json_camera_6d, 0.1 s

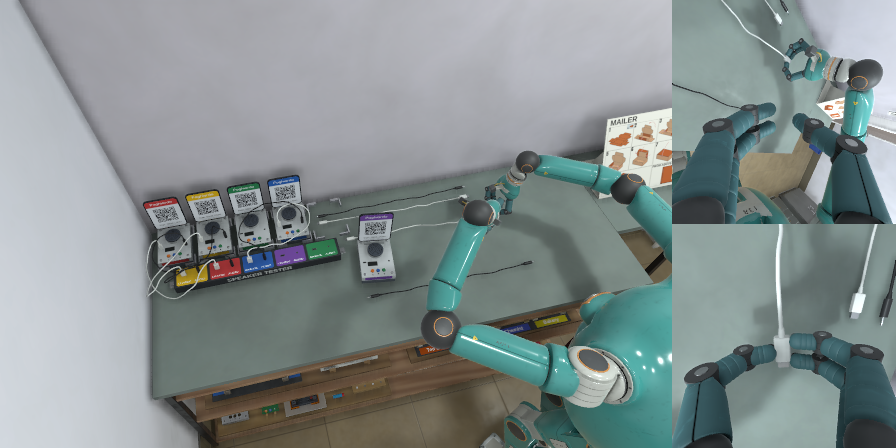R 563 -61 1689, -20 59 78, -37 -79 49, 12, tips 0 -16 128, 12 13 130, -12 13 130. L 460 -24 1382, 46 0 89, 51 -82 -26, 18, tips 0 18 145, 12 -17 147, -12 -17 147. Base. Camera 1388, -1 -59 -80
{"right": {"position": [0.563, -0.061, 1.689], "rotation": [-0.906, 0.191, -0.378, -0.372, -0.788, 0.491], "gripper": 0.012, "thumb": [0.000, -0.016, 0.128], "index": [0.012, 0.013, 0.130], "middle": [-0.012, 0.013, 0.130]}, "left": {"position": [0.460, -0.024, 1.382], "rotation": [-0.730, -0.570, 0.377, 0.509, -0.822, -0.257], "gripper": 0.018, "thumb": [0.000, 0.018, 0.145], "index": [0.012, -0.017, 0.147], "middle": [-0.012, -0.017, 0.147]}, "base": [0.000, 0.000, 0.000]}

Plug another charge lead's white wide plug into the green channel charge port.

{"right": {"position": [0.548, -0.060, 1.661], "rotation": [-0.835, 0.188, -0.517, -0.435, -0.801, 0.411], "gripper": 0.000, "thumb": [0.000, -0.012, 0.127], "index": [0.012, 0.010, 0.129], "middle": [-0.012, 0.009, 0.128]}, "left": {"position": [0.449, -0.028, 1.394], "rotation": [-0.731, -0.569, 0.376, 0.508, -0.822, -0.256], "gripper": 0.018, "thumb": [0.000, 0.019, 0.145], "index": [0.012, -0.017, 0.147], "middle": [-0.012, -0.017, 0.147]}, "base": [0.000, 0.000, 0.001]}
